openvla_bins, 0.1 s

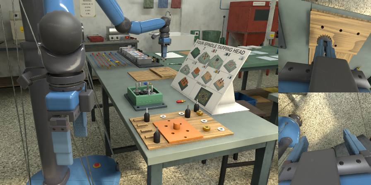R -136 106 483, 0 94 33, -4 33 -94, 94. L 173 -261 1635, 1 94 33, 30 31 -90, 9. Base. Camera 415, 0 -94 -33

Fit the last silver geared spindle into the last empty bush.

128 128 128 128 128 128 255 121 133 113 128 128 128 1 128 128 128
